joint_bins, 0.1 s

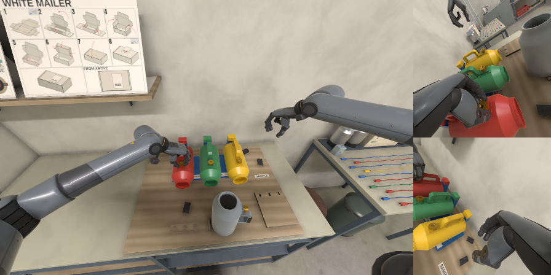R joints 63 97 -65 111 96 -44 7, 590 -345 335, 0 1 -100, 91 42 0, 32, tips 17 23 124, 26 71 124, 6 71 125, -13 40 67. L joints 44 53 -51 108 75 -57 -15, 556 75 196, 0 1 -100, -36 93 1, 18, tips 18 -29 124, 25 -63 125, 6 -64 125, -13 -41 66. Torso joints 781. Base. Head -5 41. Camera 133 -7 723, 75 -6 -66, -9 -100 0

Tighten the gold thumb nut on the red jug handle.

128 128 128 128 128 128 128 84 128 128 128 128 128 128 128 128 128 128 128 128 138 118 129 107 153 107 79 3 127 132 131 128 125 128 128 127 129 128 128 128 128 128 128 128 128 128
